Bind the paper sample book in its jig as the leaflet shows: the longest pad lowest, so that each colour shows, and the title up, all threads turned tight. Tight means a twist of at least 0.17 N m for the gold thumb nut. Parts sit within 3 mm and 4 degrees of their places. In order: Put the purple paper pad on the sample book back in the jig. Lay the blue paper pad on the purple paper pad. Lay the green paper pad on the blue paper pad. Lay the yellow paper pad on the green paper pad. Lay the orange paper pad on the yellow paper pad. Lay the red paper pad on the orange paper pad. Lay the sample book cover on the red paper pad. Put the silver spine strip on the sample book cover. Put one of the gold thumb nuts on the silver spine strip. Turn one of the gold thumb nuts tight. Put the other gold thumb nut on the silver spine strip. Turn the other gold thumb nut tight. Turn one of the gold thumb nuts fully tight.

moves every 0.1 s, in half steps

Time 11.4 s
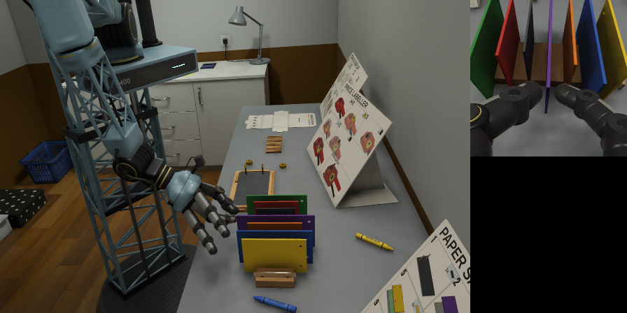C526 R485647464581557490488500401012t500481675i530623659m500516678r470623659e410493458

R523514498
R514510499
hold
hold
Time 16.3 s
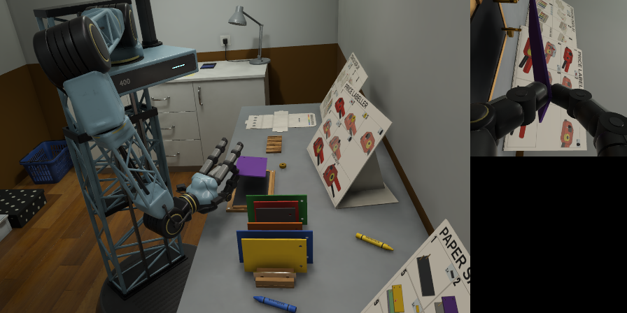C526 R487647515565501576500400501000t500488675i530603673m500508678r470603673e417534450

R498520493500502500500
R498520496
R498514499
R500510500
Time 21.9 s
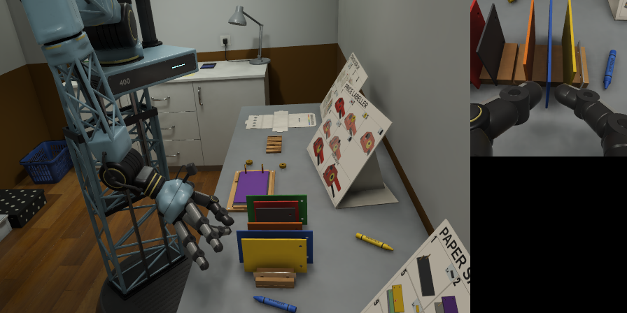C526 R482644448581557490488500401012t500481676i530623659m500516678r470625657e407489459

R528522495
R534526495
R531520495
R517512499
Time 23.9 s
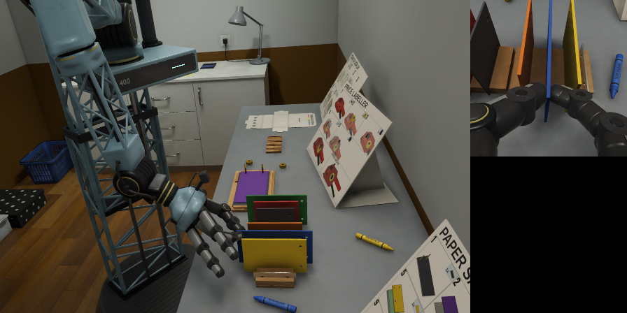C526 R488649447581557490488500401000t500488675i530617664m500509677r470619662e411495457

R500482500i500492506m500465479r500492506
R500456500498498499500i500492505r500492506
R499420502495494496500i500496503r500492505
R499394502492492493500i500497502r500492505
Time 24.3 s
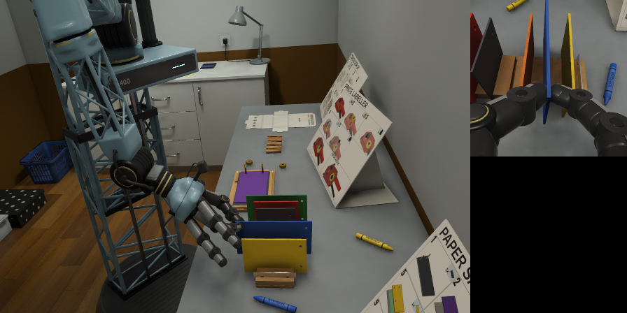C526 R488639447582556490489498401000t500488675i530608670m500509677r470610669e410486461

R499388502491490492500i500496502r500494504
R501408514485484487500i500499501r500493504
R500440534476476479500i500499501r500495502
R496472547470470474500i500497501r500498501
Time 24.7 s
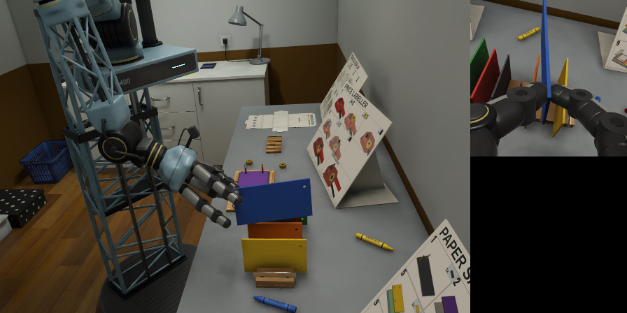C526 R488619451588548493500486401000t500489675i530607671m500509677r470601674e405473468

R495498554468466470500i500500499r500498501
R497512558467466468500i500501499r500496502
R496518560467466471500i500496502r500497501
R497516558467466471500
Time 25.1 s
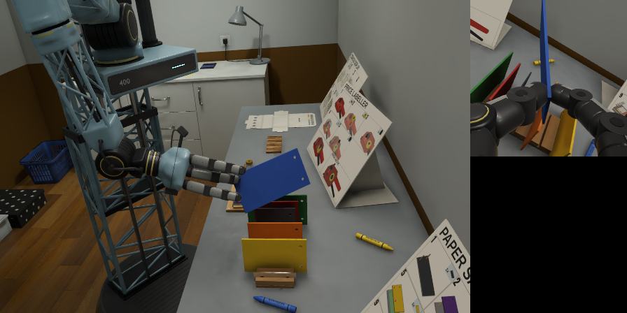C526 R488620463596529506518459410000t500489675i530605672m500509677r470597675e400486461

R497514558467466471500r500498501
R497516558467466471500
R497516558467466471500i500497501r500497501
R500514558467466471500
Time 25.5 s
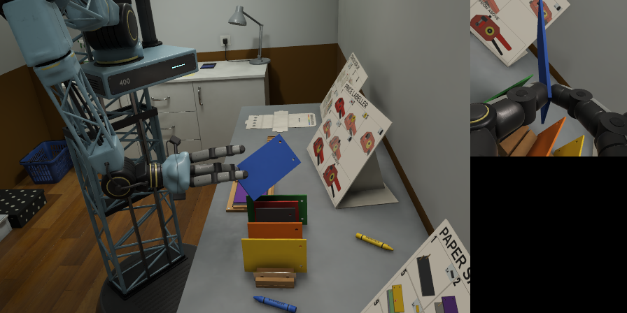C526 R487622476596513525527433430000t500489675i530599675m500509677r470595676e398500455

R500512558468466473500
R500514558468466473500i500497501
R500516558468466473500
R500522561467466471500
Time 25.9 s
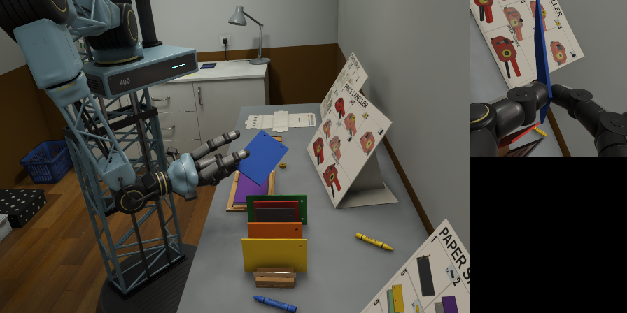C526 R487625490589503546525413457000t500489675i530595676m500509677r470594676e402509452

R501532567467466471500e525552490
R502546571468468475500e529558491
R501558572470470477500e533564492
R500566574471472478500
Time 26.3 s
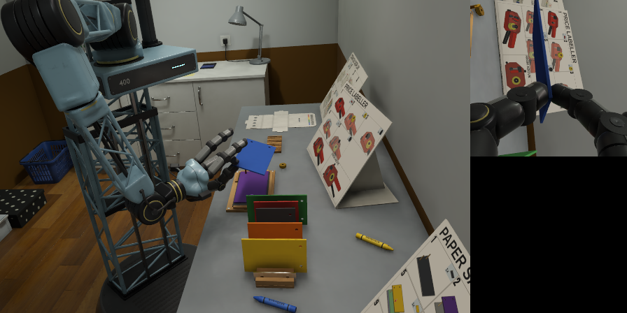C526 R487634505576500565513402484000t500489675i530594676m500509677r470594676e408522450

R499570571473474479500
R500564558479478484500
R501554535487486491500
R500534516
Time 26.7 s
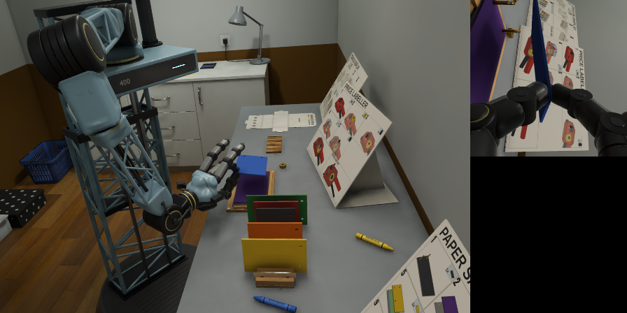C526 R487648517565502576502400501000t500489675i530594676m500509677r470594676e415535450

R498514506
hold
hold
hold
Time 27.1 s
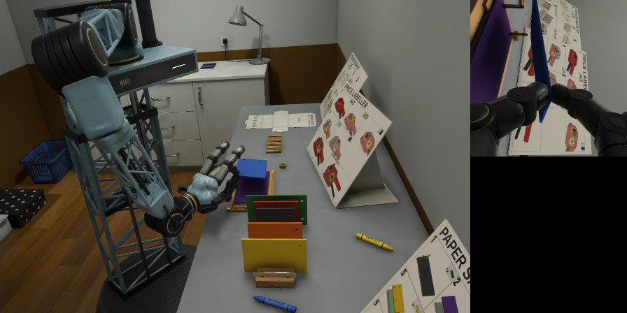C526 R487650518565503576502400502000t500489674i530594676m500509677r470594676e416536450

R500504500
R502508501500502500500
R502510501
R500510500m500464478
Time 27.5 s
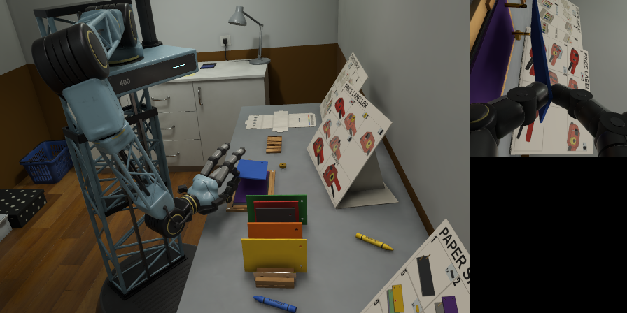C526 R487651518566503575502400502000t500489674i530594676m500509677r470594676e416537450

R498510499
R500510500
R500510500e493510499
R500510500
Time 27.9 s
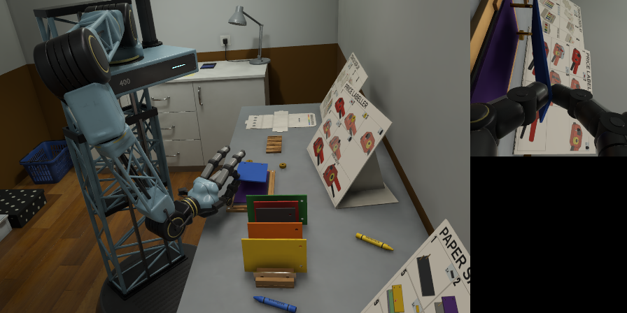C526 R487654518566503575502400502000t500489674i530594676m500509677r470594676e415540450

R500510500
R500510500497500500500
R502506501495500503500
R502502501493500505500
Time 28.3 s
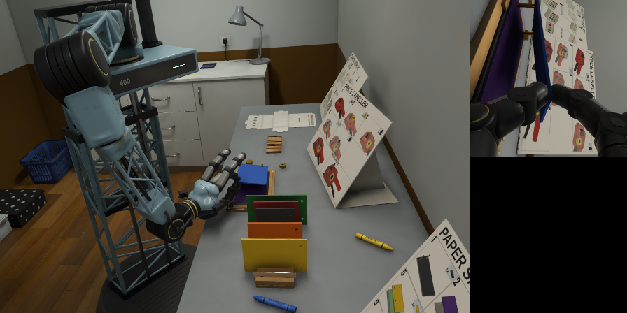C526 R487656518566505575503400504000t500489674i530594676m500509677r470594676e416541450

hold
R500502500499500502500
R500500500
hold
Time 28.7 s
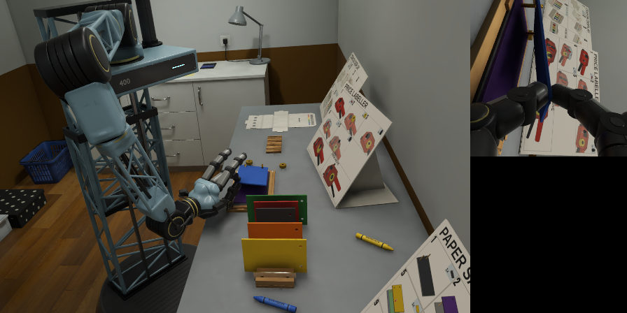C526 R487656518565507575504400505000t500489674i530594676m500509677r470594676e416539450

hold
hold
R500506500488500511500t500511495m500480490
R502512501477500520500t500501500m500499500
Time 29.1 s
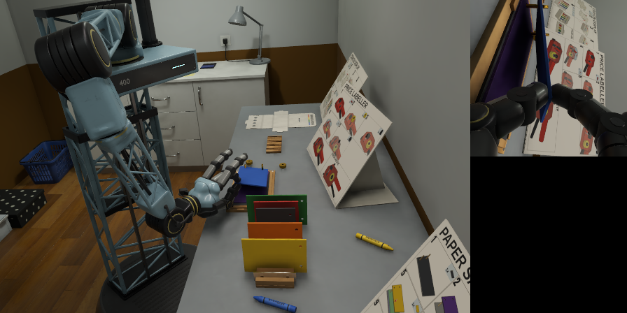C526 R487657518565515575509401511000t500488675i530594676m500509678r470594676e417537450

R500516500471500525500t500499500m500501500
R500520500468500528500e529426512
R501518498467500529500t500500499m500500499e529424515
R501516496469500526500t500500499m500500499
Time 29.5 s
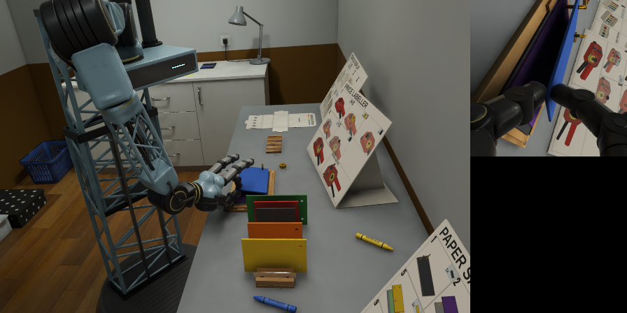C526 R487662518560543568529410532003t500486675i530594676m500512678r470594676e423521452

R498510490480500517500t500497499m500503499
R496506483t500497499
R496502478
R496500478
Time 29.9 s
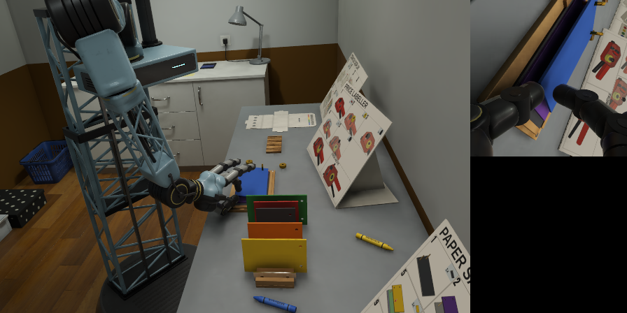C526 R486663514557550565533413538009t500483674i530594676m500515677r470594676e426516454

R496504478
R493502478502502501500t500500501i500510495m500501501r500510495
R482472487513516506500i500519489r500519489
R471438496525532511500t500499501i500519489r500519489
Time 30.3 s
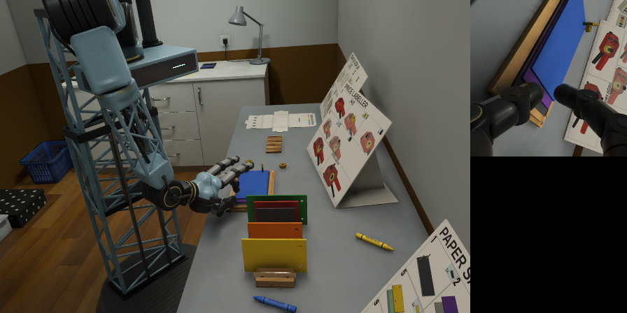C526 R484659511561548564539412529010t500483675i530607670m500516678r470607670e425514454

R469432499531538513500i500517489m500501500r500517489e433460498
R477444496534540513500i500511492r500512491
R491464489534540513500i500509493r500509493
R499480483534540513500i500506495
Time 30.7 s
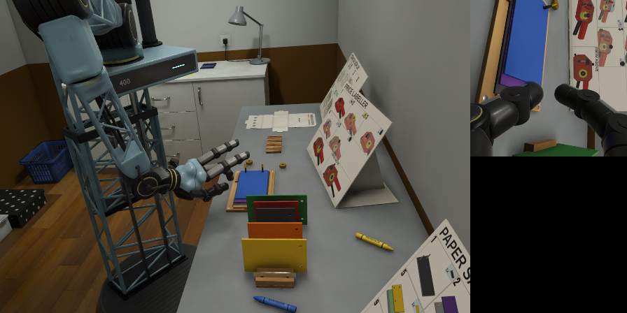C526 R480649509574541554552415494011t500482675i530622659m500516678r470622659e412507454

R503488479534540513500r500503497
R505490476534540513500
R506492478532540515500i500501499r500501499
R507492480532540515500e459506496
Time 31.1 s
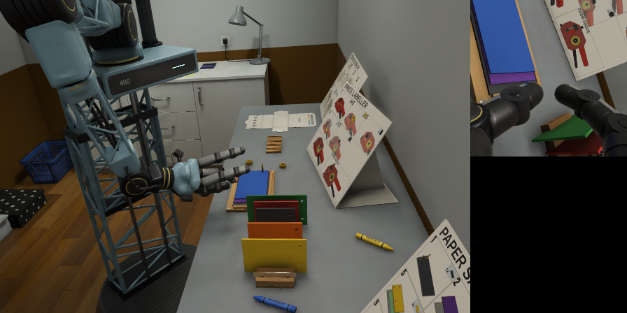C526 R481647504583538540554427457011t500482675i530624657m500517678r470624657e406508453

R506490478531542513500e457504497
R504490477531542513500e463500500
R506490478531540513500
R508490478531540513500
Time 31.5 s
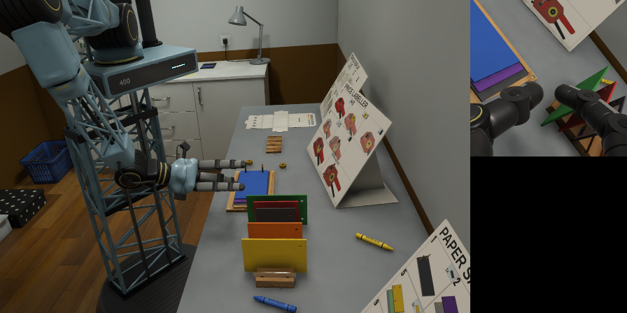C526 R483644498589539523542447427011t500482675i530624657m500517678r470624657e398508453

R508490478532540515500
R506490478532540515500
R507488477531540513500
R508488478531540513500
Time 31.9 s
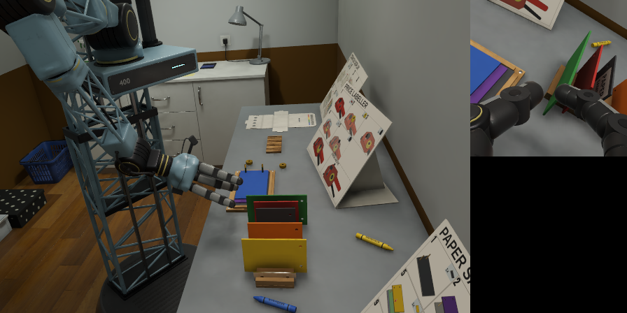C526 R484642492589545506521472406011t500482675i530624657m500517678r470624657e395504454

R508490478531540516500
R510492479529540515500
R516506485529538515500
R520520489526534512500
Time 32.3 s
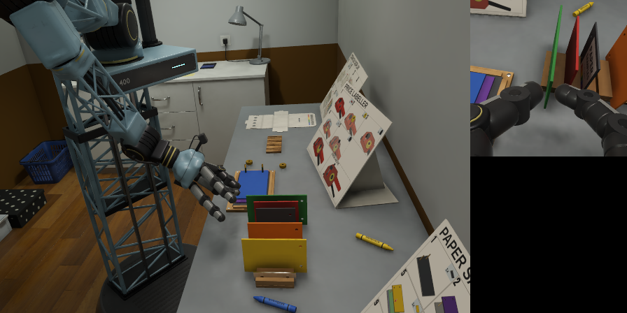C526 R487643488583555493495496400011t500482675i530624657m500517678r470624657e396500455

R514516493515522507500
R504504498
hold
hold
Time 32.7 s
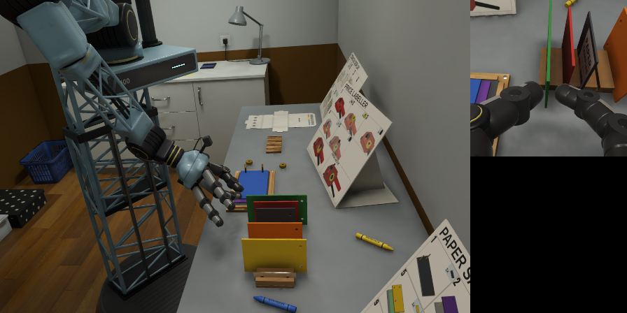C526 R488644488581557490488500401011t500482675i530624657m500517678r470624657e399501455

R518514497
R532526496
R537528497
R530522496499502502500
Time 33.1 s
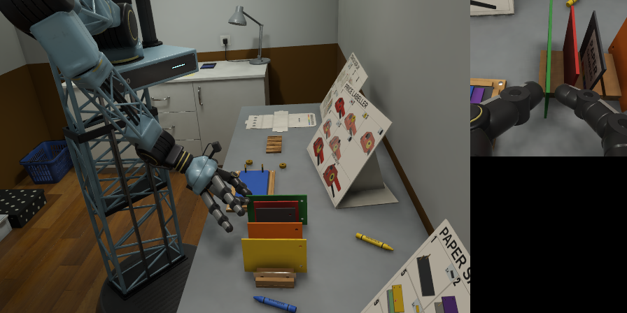C526 R495649487581557490488500401011t500482675i530624657m500517678r470624657e404505453

R517512499
hold
hold
hold
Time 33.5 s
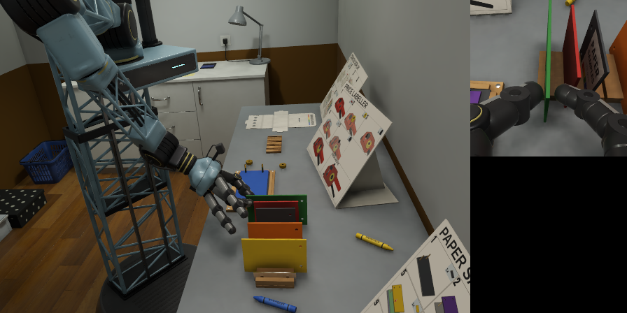C526 R496650487581558489487499401011t500482675i530624657m500517678r470624657e407507453

Rt500502500m500497500
Rt500504500m500496500
Rm500496500
Rt500504500m500495500
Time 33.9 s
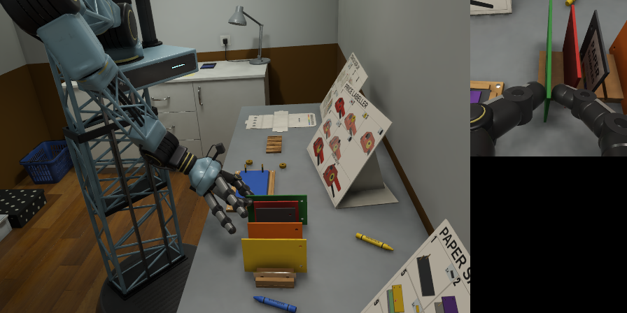C526 R496650487581558489487499401004t500485675i530624657m500513678r470624657e407507453

Rt500504500m500495500
Rm500495500
Rt500503499i500499501m500493497r500499501
Rt500512494i500494505m500480489r500495505
Rt500521489i500493506m500468480r500493506
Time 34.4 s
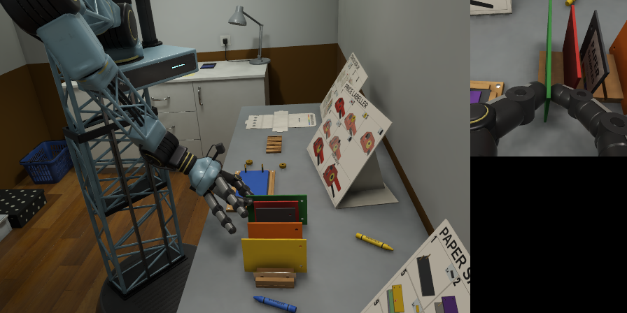C526 R496650487581558489487499401000t500487675i530623658m500509678r470623658e407507453

Rt500523488i500492506m500466479r500493506
R500494500t500523488i500492506m500466479r500492506
R500482500i500492506r500492506
R500456500498498499500i500492505r500492506
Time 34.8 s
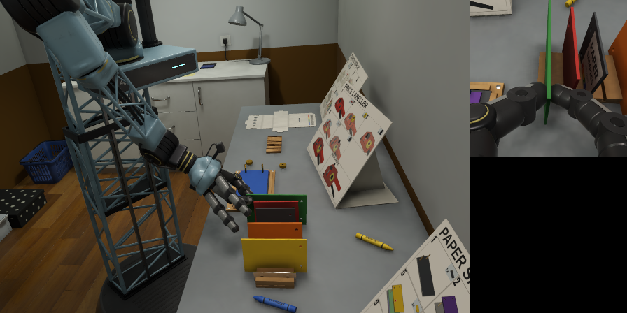C526 R496648487581558489487499401000t500488675i530613666m500509677r470614666e407505454

R500424500495494496500i500492505r500492505
R499400502492492493500i500492505r500492505
R499392502491492492500i500492505
R499406507486486488500i500492505r500494503
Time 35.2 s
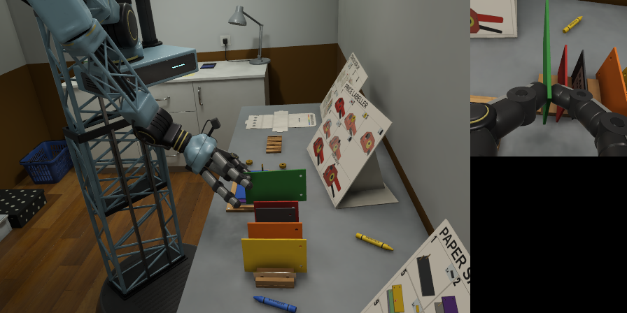C526 R496629487583554490492494400000t500489675i530603672m500509677r470605672e402486461

R495434515479476482500
R493466520471470475500i500496502r500496502
R492494525468468473500r500496502
R494512529470468471500
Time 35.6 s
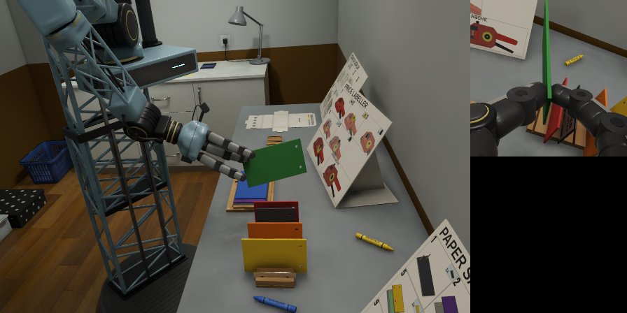C526 R495619491592540498509474404000t500489675i530597676m500509677r470599674e394486461

R491516529470468471500
R491514529467466471500i500499500r500497501
R492514528467466471500
R494514529468468473500
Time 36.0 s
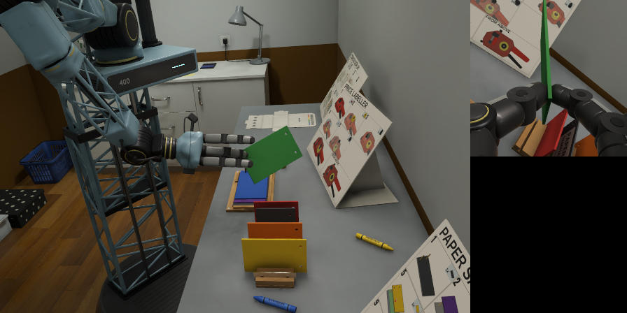C526 R493621498597522514523448418000t500489675i530596676m500509677r470595676e390501455

R492514528470468474500i500499500r500499500
R493512526467468474500
R495514524467468474500
R495514527468466475500
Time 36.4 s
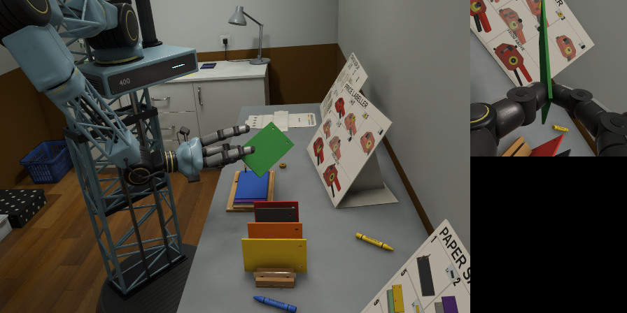C526 R491624504594509532528424441000t500489675i530595676m500509677r470594676e392511452

R495512527468466475500
R495518527468468473500
R495526530468468473500
R494538532468468475500
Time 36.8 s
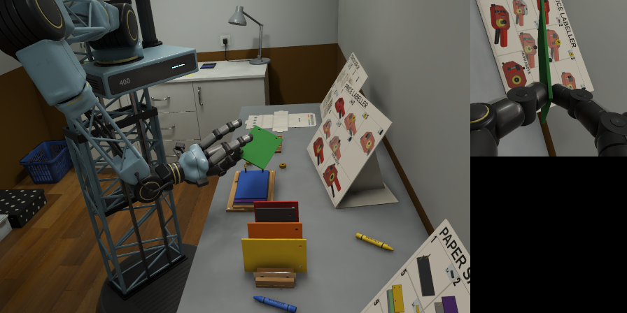C526 R490628511585502553522408468000t500489674i530595676m500509677r470594676e398518451

R493552536468468475500
R494568540468468475500e545562494
R493580542468468475500e544568495
R494574534474474481500e541560498
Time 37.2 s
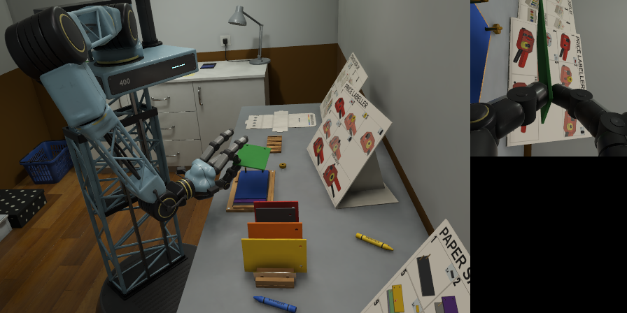C526 R488642520570502571508400495000t500489674i530595676m500509677r470594676e407531449

R497558521485484490500
R498536509493494496500
R500514503497498500500
hold
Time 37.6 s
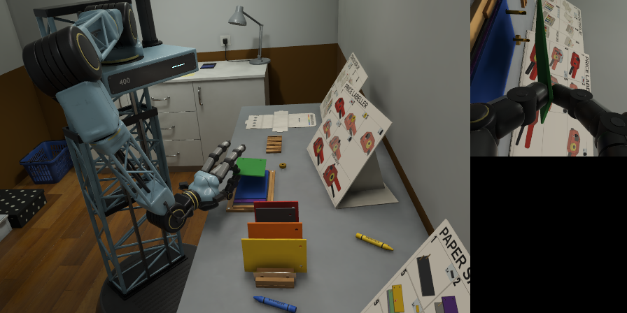C526 R487651523565504576502400503000t500489674i530595676m500509677r470594676e412538449

hold
hold
R503508500500502500500
R504516501
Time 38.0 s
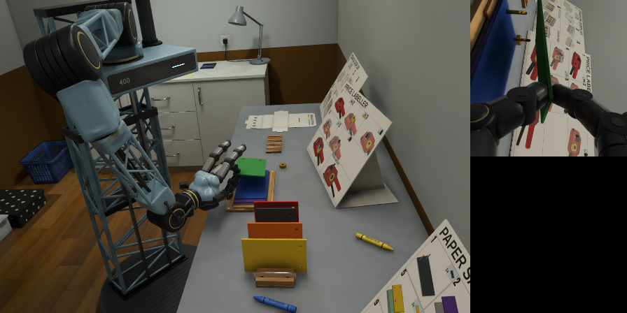C526 R488651523565505576503400503000t500489674i530595676m500509677r470594676e412538449

R504516501500502500500e493516499
R503512500
R500510500
R500510500
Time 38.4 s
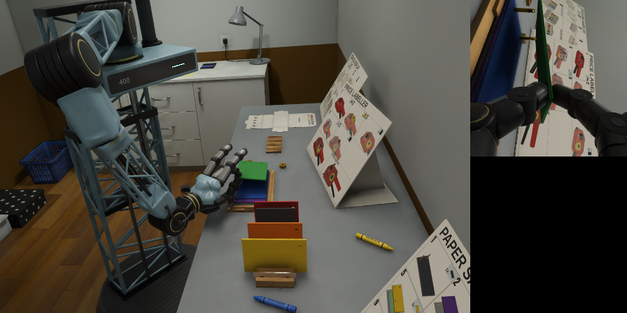C526 R488654523566504575503400503000t500489674i530595676m500509677r470594676e411542449

R500508500499500502500
R500508500
R502506501497500503500
R502504501495500503500
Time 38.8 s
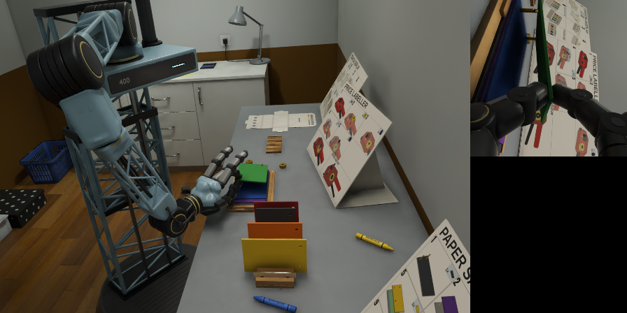C526 R488656523566506575504400504000t500489674i530595676m500509677r470594676e412542449

R500502503492500506500
R500500503492500506500
R502500501496500505500
hold
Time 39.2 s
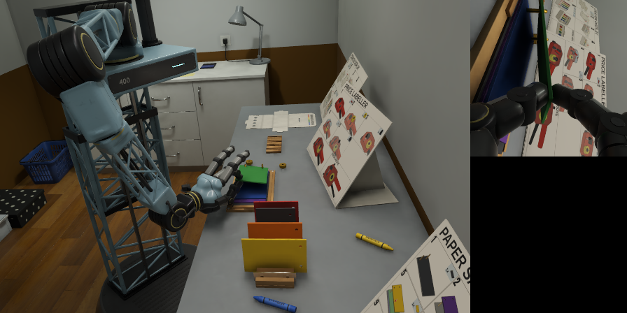C526 R489657523566512574508401509000t500489674i530595676m500509677r470594676e413538450

hold
hold
R500506500489500509500t500511495m500481491
R502512501479500519500t500499500m500499500
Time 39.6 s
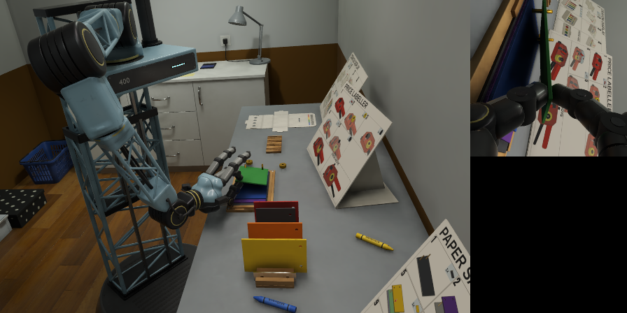C526 R489658523565519574513402514000t500488675i530595676m500509677r470594676e414536450

R502512501473500522500m500501500e519434506
R500514500472500523500e515436507
R501512498471500525500t500500499m500500499
R501508496473500525500m500500499
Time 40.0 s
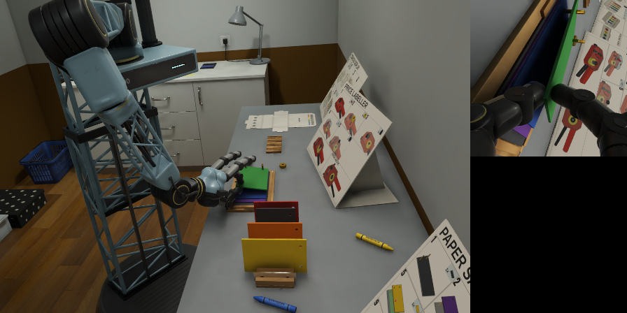C526 R489661523560544567529410533003t500486675i530595676m500512677r470594676e418523451

R499504492484500515500t500498499m500502499
R496504483t500498500m500502500
R494502479t500498500
R496500478
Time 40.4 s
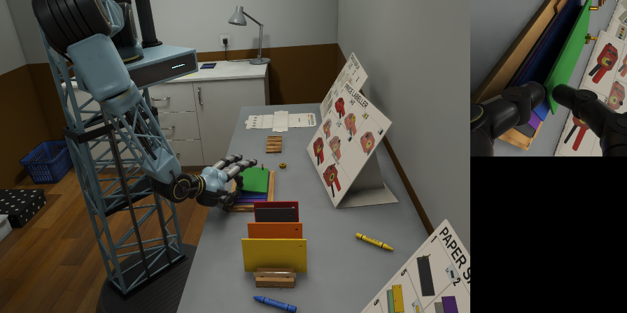C526 R488662519558550565533413537007t500483675i530595676m500514677r470594676e421517453

R496504478
R493502475502502501500i500504498m500501500r500504498
R481472486513516506500
R471440496525532511500i500512494r500512494e436462498
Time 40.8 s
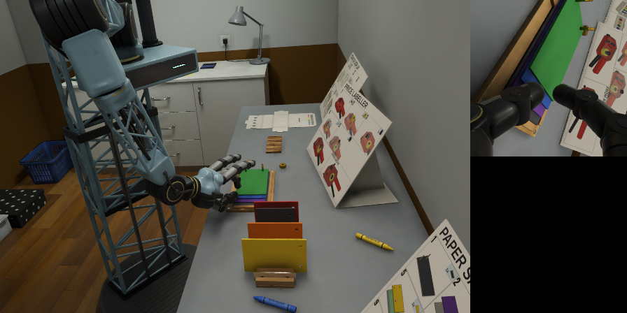C526 R485658515561547563539412528008t500483675i530598674m500515677r470598675e420515453

R470432492531538513500t500499501i500518489m500501501r500515491e429462499
R476444476532540515500i500519488m500502501r500516490
R488464453534540513500t500498501i500516489r500514491
R495482435534540513500i500511492r500510493
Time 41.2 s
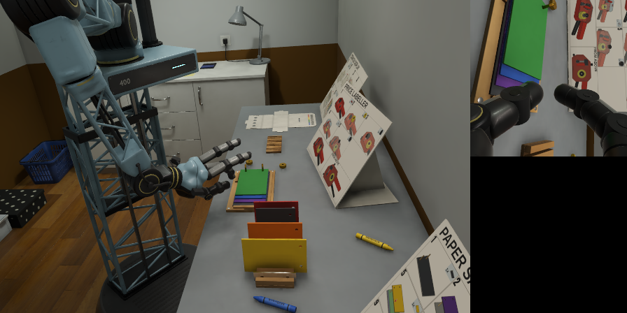C526 R481648508574541554552415493011t500482676i530620661m500516678r470617663e407507453

R499490422534540513500i500506495r500508494
R501492422534540513500i500503497r500506495e467502498
R501494422531540513500r500505496e462500499
R500494421531542513500e470496501
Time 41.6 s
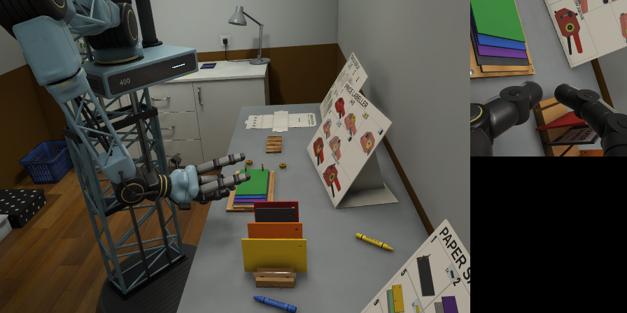C526 R481646490584538540553427457012t500482676i530624657m500516678r470624657e401507453

R503494420531542513500e475492502
R503494420532542515500
R501492422532540515500
R501492422531540513500
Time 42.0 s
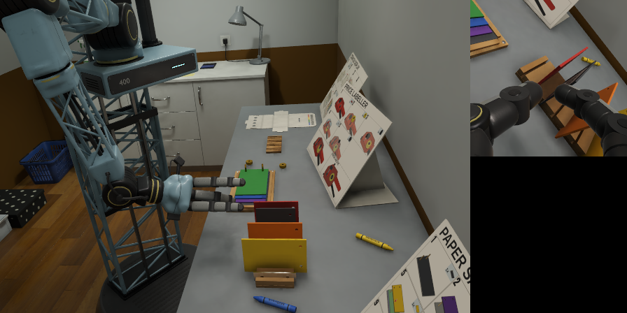C526 R482644473589540523543447427012t500482676i530624657m500516678r470625657e397504454

R503492420531542513500
R503492420531542513500
R501490422531542513500
R503490423531542516500
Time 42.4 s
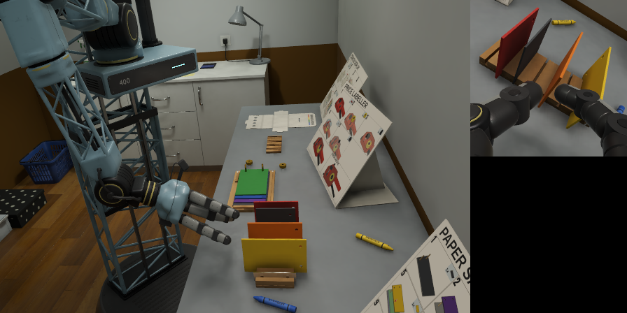C526 R482643455589545506521471406012t500481676i530624657m500516678r470625657e396499455

R504490422531540516500
R507494424531540516500e506472511
R514508441529540515500e510484506
R519520463526536512500e520496501
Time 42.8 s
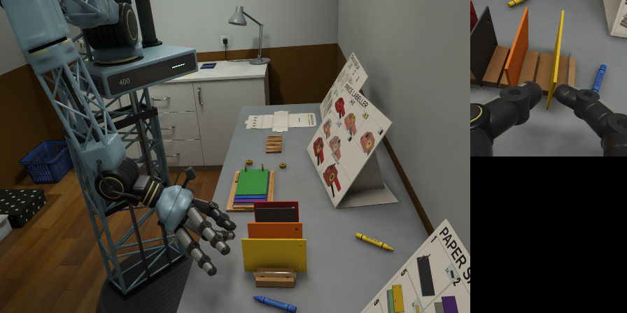C526 R484643441583555493494496400012t500481676i530624657m500516678r470625657e398493458

R514516483515522507500
R507506495
hold
hold
